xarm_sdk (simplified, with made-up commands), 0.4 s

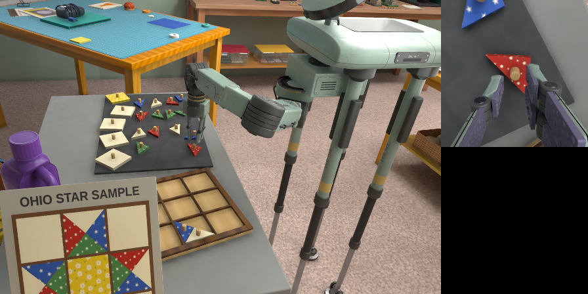R 554 -90 76, 0 0 -100, -82 57 0, 24. Base. Camera 798 1024 750, -25 -81 -53, -96 25 7
arm.set_servo_cartesian([553.7, -90.1, 76.0, -179.9, 0.0, -124.5])
arm.set_gripper_position(173)
base.move(0.0, 0.0, 0.0)

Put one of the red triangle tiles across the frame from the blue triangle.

arm.set_servo_cartesian([554.2, -90.0, 46.5, -179.9, 0.0, -124.6])
arm.set_gripper_position(3)
base.move(0.1, 0.2, 0.0)
